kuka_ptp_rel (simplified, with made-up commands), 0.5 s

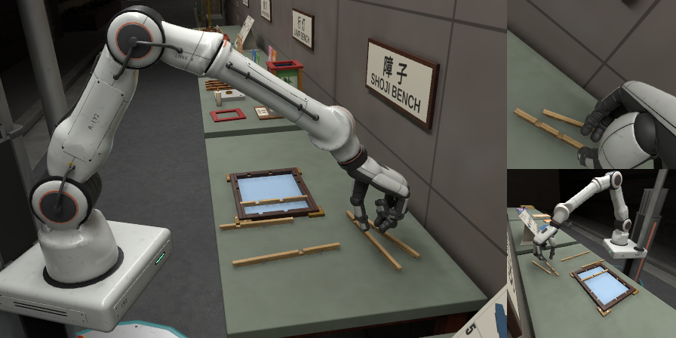R joints -22 26 99 6 25 -22, 668 284 59, -4 -1 -100, 88 47 -4, 18, tips 21 47 176, 34 86 178, 9 86 178, -14 57 93, -30 56 84. Torso joints 322. Camera 680 -669 634, -28 87 -42, 96 29 -4

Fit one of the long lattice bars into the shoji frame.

PTP_REL {A1 1.25, A2 1.47, A3 -0.94, A4 5.80, A5 0.13, A6 -8.61}
GRIP(18.1)
